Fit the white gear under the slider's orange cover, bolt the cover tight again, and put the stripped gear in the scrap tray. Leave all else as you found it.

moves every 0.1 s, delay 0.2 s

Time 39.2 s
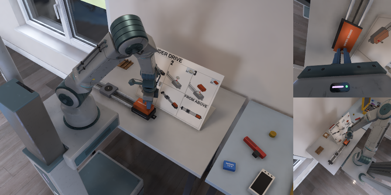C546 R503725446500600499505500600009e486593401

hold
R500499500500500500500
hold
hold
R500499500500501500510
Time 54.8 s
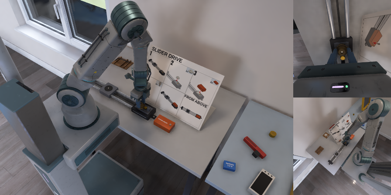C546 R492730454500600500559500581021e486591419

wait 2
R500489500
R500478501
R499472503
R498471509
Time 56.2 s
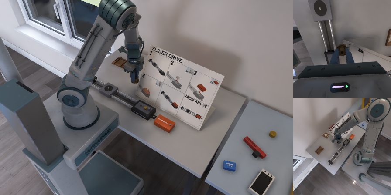C546 R484709484500600500559500581021e476585424

R484484557
R486486557
R493496558
R502509556
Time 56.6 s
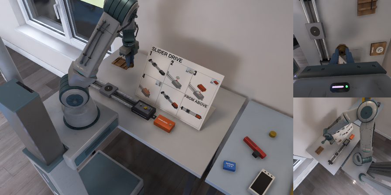C546 R476702508500600500559500581021e478589438

R515525547e521536539
R526537537
R532543530
R531543528
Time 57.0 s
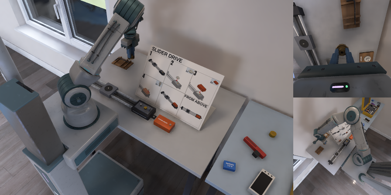C546 R479708530500600499559501581021e483600455

R525540522
R519536516
R513532510
R508529505
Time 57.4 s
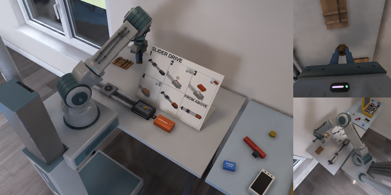C546 R490725542500600500559500581021e491617467

R504524502
R502519500500500500515
R501511500
hold
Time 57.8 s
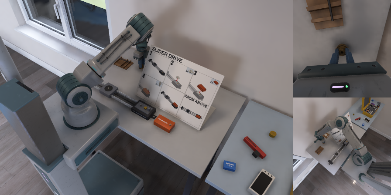C546 R493737544500600500559500581021e492627472

hold
hold
hold
R500490500e501496496
R501479500e500490493
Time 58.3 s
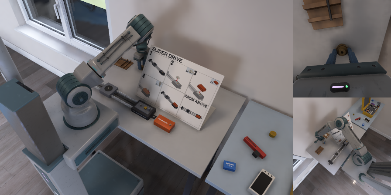C546 R493739544500600500559500581036e493628473

R506467499500504500500e499483489
R512462498500509500503
R524470496500518500500
R534484495500526500500
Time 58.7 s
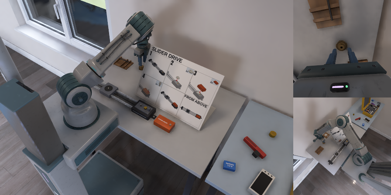C546 R494731544500600500560500580036e493624471

R540493494500530500500
R540495494499530500504
R540494494500530500500
R539495495500529500500
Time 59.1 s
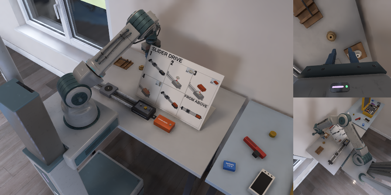C546 R509722542500600500587500550043e493621467

R536497494500527500500
R530500495500523500500e507511499
R520507497500515500500
R510512498500507500500
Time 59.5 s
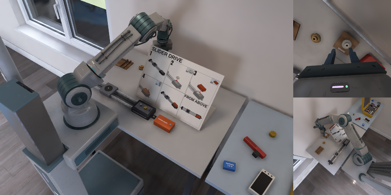C546 R525720540500600500599500510043e495623466

R503510500
hold
hold
hold
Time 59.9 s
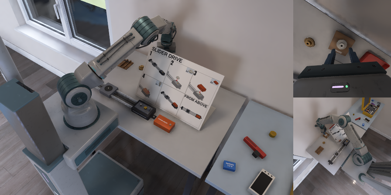C546 R529723539500600500600500500043e497628467

hold
R499510501500500500495
R499520502500500500493
R500525502
R500522501
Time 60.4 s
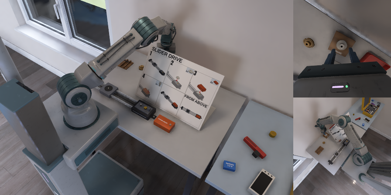C546 R529725539500600500600500500043e498628467

R500517500
R500510500
hold
hold
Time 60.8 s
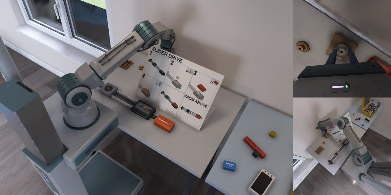C546 R529735540500600500600500500036e498634469

hold
R500500500500500500464
hold
hold
